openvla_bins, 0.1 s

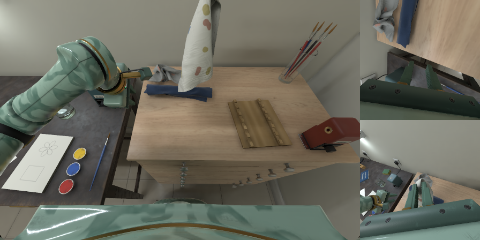R 72 -262 256, -47 -26 84, 82 -48 31, 10. L -164 -77 451, 0 12 99, -1 99 -12, 30. Base. Head 0 58. Camera 1278, 0 -53 -85

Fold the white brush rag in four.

128 128 128 128 128 128 18 128 128 128 128 128 128 70 128 128 128 128 128
